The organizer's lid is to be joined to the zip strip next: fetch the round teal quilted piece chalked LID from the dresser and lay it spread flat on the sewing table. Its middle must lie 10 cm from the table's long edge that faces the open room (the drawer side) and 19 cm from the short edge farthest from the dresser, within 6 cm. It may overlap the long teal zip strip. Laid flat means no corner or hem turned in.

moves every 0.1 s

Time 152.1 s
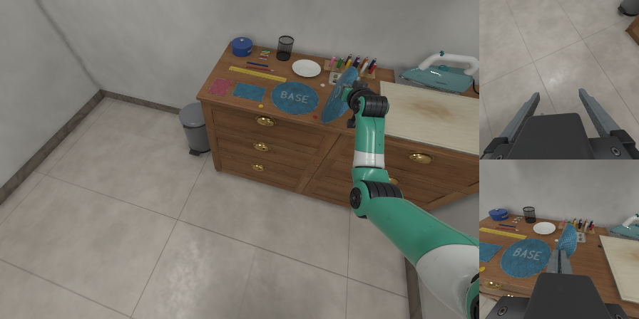C558 R596623405519544588598501479003e574612290 L458725204463588531564500577080e514631152

B491571500
B491573500
B490574500
B490576500
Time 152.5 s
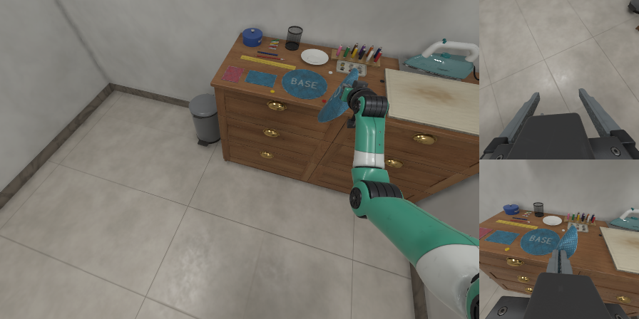C558 R596623405519544588598501479003e574612290 L458725204463588531564500577080e513631152

B490577500
B490578500
B489578500
B489578500
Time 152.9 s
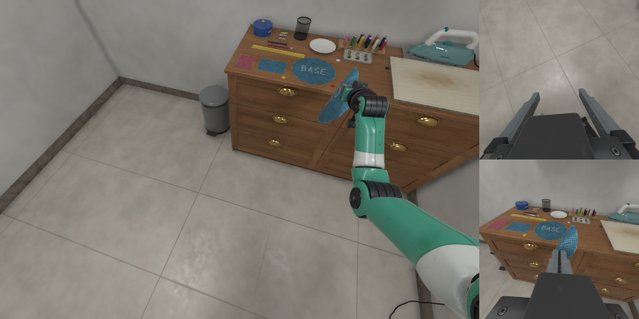C558 R596623405519544588598501479003e576612293 L458725204463588531564500577080e516631155

B490577500
B490576500
B490575500
B490573500
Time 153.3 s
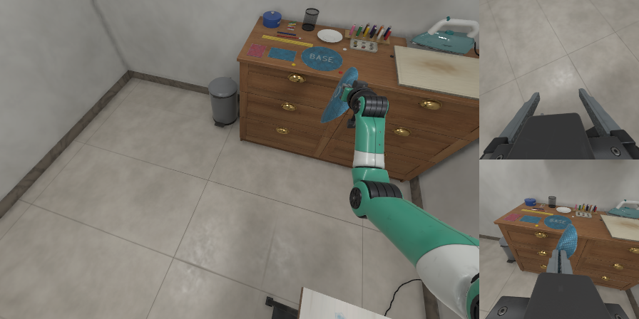C558 R596623405519544588598501479003e574612289 L458725204463588531564500577080e514631152

B491571500
B491568500
B492565500
B492561500
